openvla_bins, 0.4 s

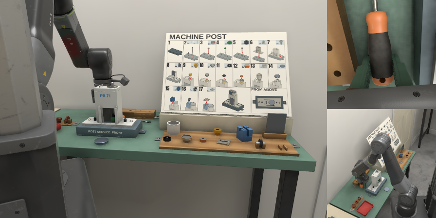R -221 33 910, 2 96 28, -16 28 -95, 31. Camera 303, -1 -96 -28

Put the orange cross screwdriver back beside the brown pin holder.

128 128 129 128 128 128 107
